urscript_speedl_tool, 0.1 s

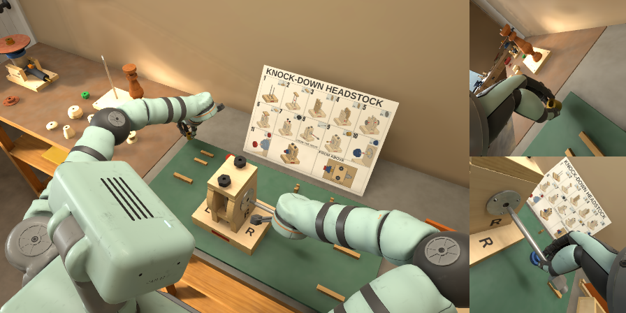R 116 758 472, 0 100 0, 33 0 94, 7, tips 14 33 103, 18 54 106, 4 51 106. L -183 834 875, 0 100 0, 77 0 -64, 15, tips 13 -25 105, 20 -53 105, 5 -52 105. Base. Camera 908, -2 74 68, 100 3 0

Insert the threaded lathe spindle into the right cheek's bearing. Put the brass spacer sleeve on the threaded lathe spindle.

speedl(in_tool([0.034, 0.010, 0.001, 0.00, 0.00, 0.00]), a=5) # right
rq_move(255) # right
set_thumb([0.000, 0.000, 0.000]) # right
set_index([0.000, 0.000, 0.000]) # right
set_middle([0.000, 0.000, 0.000]) # right
speedl(in_tool([0.000, 0.000, 0.000, 0.00, 0.00, 0.00]), a=5) # left
rq_move(255) # left
set_thumb([0.000, 0.000, 0.000]) # left
set_index([0.000, 0.000, 0.000]) # left
set_middle([0.000, 0.000, 0.000]) # left
set_base([0.000, 0.000, 0.00])
